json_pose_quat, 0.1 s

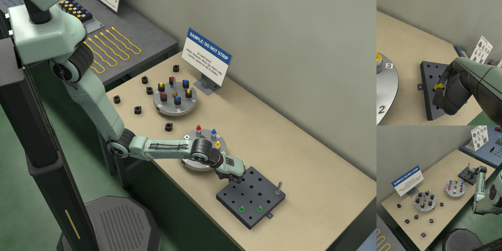R 555 -327 952, 2 -1 -100, 94 -34 2, 1, tips 22 40 127, 25 68 130, 8 53 81, -13 49 73. Base. Camera 41 -1093 2328, 25 60 -75, 92 -39 0
{"arm": {"position": [0.555, -0.327, 0.952], "rotation": [0.010, 0.820, 0.573, 0.005], "gripper": 0.001, "thumb": [0.022, 0.040, 0.127], "index": [0.025, 0.068, 0.130], "middle": [0.008, 0.053, 0.081], "ring": [-0.013, 0.049, 0.073]}, "base": [0.000, 0.000, 0.000]}

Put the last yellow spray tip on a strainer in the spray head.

{"arm": {"position": [0.528, -0.290, 0.981], "rotation": [0.007, 0.820, 0.573, 0.004], "gripper": 0.000, "thumb": [0.023, 0.046, 0.126], "index": [0.025, 0.062, 0.128], "middle": [0.008, 0.053, 0.078], "ring": [-0.013, 0.050, 0.070]}}
